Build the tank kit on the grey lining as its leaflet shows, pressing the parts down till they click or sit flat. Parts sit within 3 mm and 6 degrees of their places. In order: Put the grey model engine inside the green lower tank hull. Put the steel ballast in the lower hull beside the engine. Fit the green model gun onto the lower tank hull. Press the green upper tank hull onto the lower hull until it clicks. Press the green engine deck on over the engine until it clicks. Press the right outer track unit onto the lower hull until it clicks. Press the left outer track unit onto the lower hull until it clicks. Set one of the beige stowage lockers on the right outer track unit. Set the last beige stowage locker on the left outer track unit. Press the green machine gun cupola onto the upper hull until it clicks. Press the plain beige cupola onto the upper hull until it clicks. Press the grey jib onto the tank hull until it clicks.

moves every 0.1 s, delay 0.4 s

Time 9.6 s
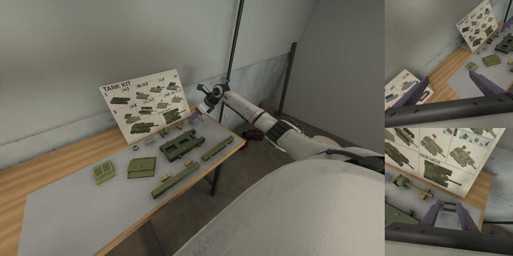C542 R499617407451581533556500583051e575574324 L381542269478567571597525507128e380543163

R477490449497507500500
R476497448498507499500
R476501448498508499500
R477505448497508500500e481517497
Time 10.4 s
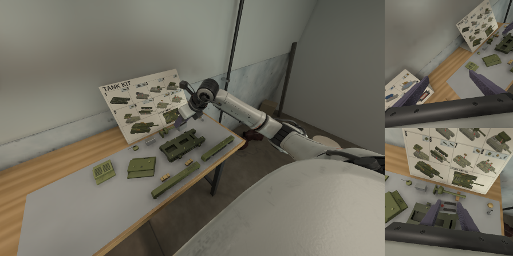C541 R482603369459583539571502570051e573579322 L381542269478567571597525507128e380543164

R495512489499501499500
R498507497
hold
R500500500
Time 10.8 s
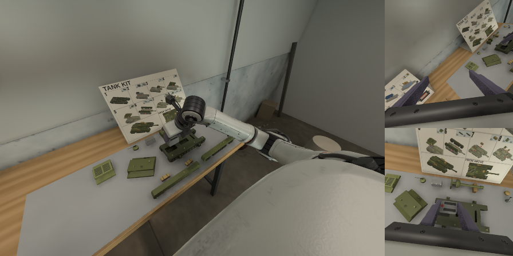C541 R473608350463584540578504563051e566585319 L381542269478566571597525507128e380543164

hold
hold
hold
hold
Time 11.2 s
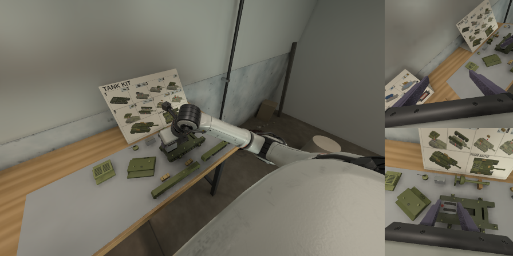C541 R473611349464584540578504562051e565586319 L381542269478566571597525507128e380543164

R501502500
R501503500
R501504500
R501503500
R500502501
R500501502
R500501502501501501500
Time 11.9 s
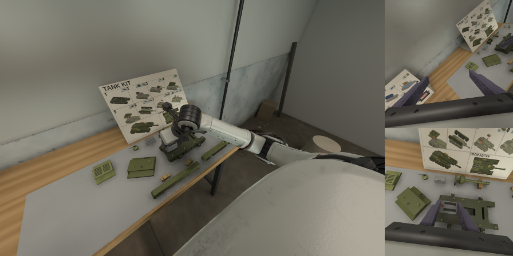C541 R473612349464584540578504562051e566586318 L381542269478566571597525507128e380543164

R500501501502501501500
R500504499502500500500
R500507499503499500500
R500512498504500500500
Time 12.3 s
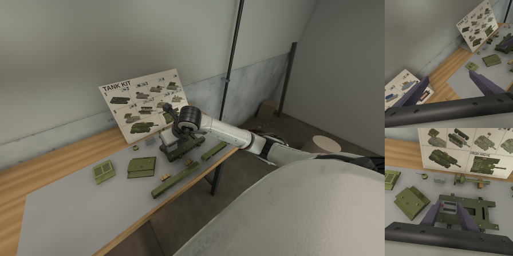C541 R473612349464584540578504562051e566586318 L381542269478566571597525507128e380543164

R500515498504500499500
R500514499
hold
hold
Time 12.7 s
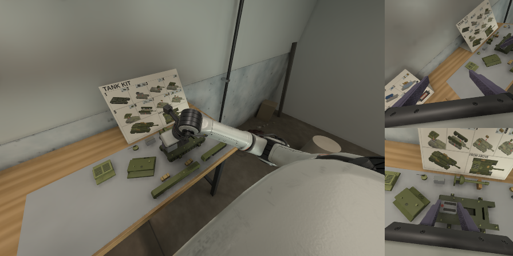C541 R473613349463582543578503562051e567587318 L381542269478566571597525507128e380543164

hold
hold
R502510499
R503512499
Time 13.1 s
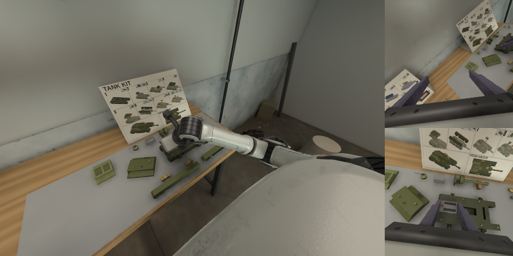C541 R473615349463580547578500562051e568588317 L381542269478566571597525507128e380543164

R503514499
R503516499
R503517499
R503516498
R503514498
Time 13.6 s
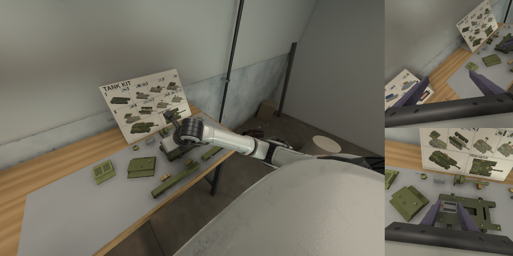C541 R473615349462579548578500562051e569588316 L381542269478566571597525507128e380543164

hold
hold
R503514499
R503515500
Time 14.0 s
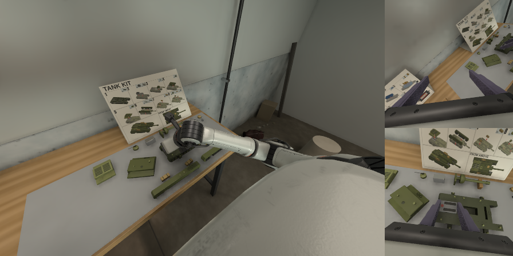C541 R473617349462579548578500562051e570589315 L381542269478566571597525507128e380543164

R503515500497501497500
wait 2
R501507500499500499500
R500501500500500500510
R500500500500500500506
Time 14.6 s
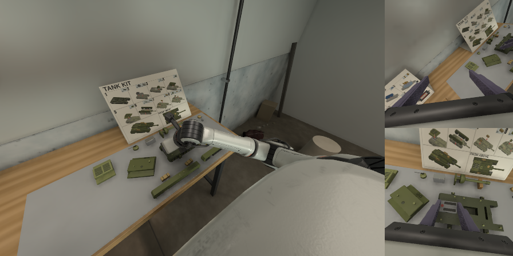C541 R473617350462579548579501562051e570589316 L381542269478566571597525507128e380543164

hold
hold
hold
hold
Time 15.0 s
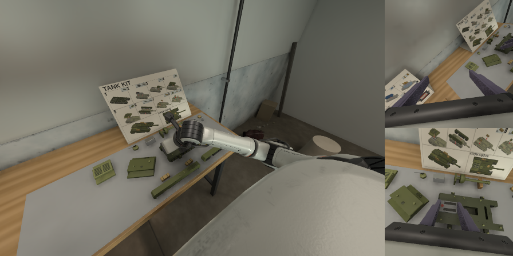C542 R473617349462579548579500562059e570588315 L381541269478566571597525507128e380543164

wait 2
R501496499
R501489498
R499478498
R493470499500500500503
R478472506499499499500
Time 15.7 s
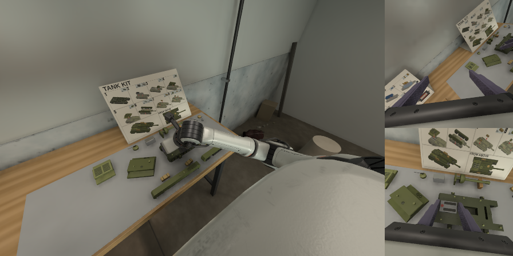C541 R473617349462579548579501562057e570588315 L381541269478566571597525507128e380543164

R465481515e461484518
R458491520499499499500e461483516
R458500522500498499500
R462508521
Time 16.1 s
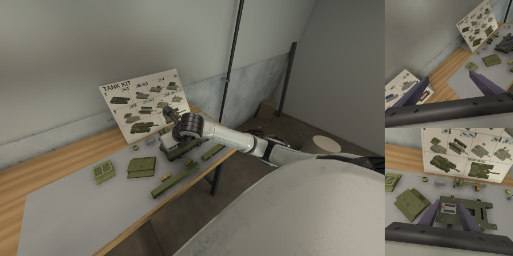C541 R471606349462579548578501562057e562586320 L381541269478566571597525507128e380543164

R468512518500499500500
R480513512
R491511507
R497506503
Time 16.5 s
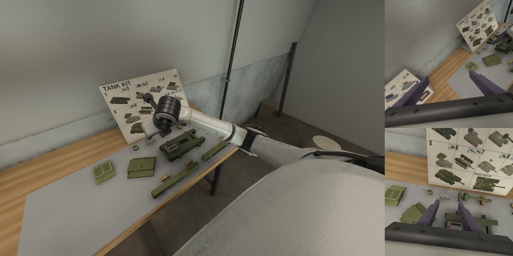C541 R453604357463581546577500564060e545580324 L381542269478566571597525507128e380543164

hold
hold
hold
hold
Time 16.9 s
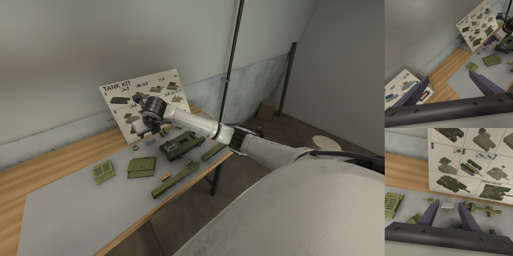C541 R446608362462581545577500564060e541580323 L381542269478566571597525507128e380543164

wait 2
R500503501
R499507502
R498513503
R496518504499500500500
R496520505
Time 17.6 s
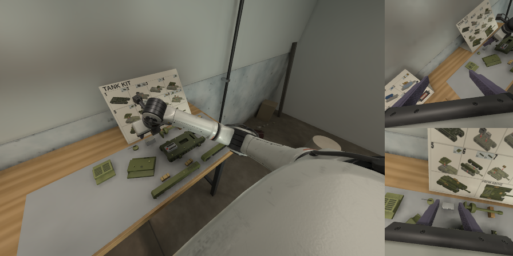C541 R446609362462581545577500564060e541581323 L381542269478566571597525507128e380543164

R496519505
R497514503
R498508501
R499504500
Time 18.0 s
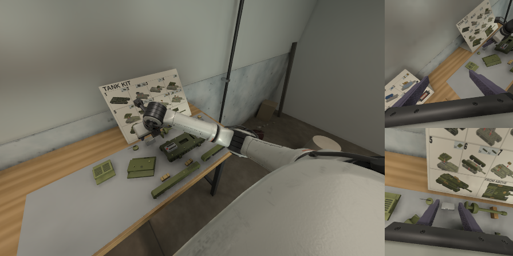C541 R444615364462581545577500564060e541582322 L381542269478566571597525507128e380543164

R500501500
hold
R500499501500500500480
hold
